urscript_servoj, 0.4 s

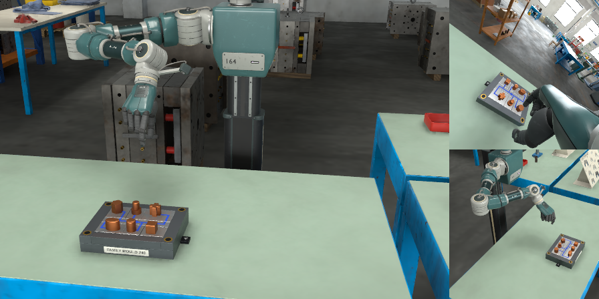R joints 77 66 -81 128 50 -74 66, 491 -185 219, 0 0 -100, 100 -1 0, 33, tips 15 14 125, 15 80 125, 6 43 74, -10 40 66, -21 39 59. Torso joints 746. Base. Camera 1720 230 698, -92 -15 -37, -17 99 1
servoj([1.3423, 1.1485, -1.4173, 2.2288, 0.8772, -1.2973, 1.1555])
rq_move(169)
set_thumb([0.015, 0.014, 0.125])
set_index([0.015, 0.080, 0.125])
set_middle([0.006, 0.043, 0.074])
set_ring([-0.010, 0.040, 0.066])
set_little([-0.021, 0.039, 0.059])
set_torso([0.746])
set_base([0.000, 0.000, 0.0000])

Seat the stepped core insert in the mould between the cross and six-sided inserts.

halt
